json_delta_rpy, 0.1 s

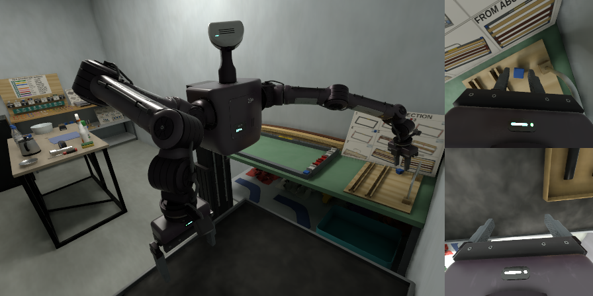R 387 -475 1042, 0 0 -100, 0 -100 0, 110. L 587 620 855, 12 21 -97, 86 -51 0, 40. Base. Camera 708 -632 1441, -69 60 -40, 68 72 -9

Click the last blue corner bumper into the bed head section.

{"left": {"position": {"x": -1.0, "y": -0.6, "z": -0.1}}}
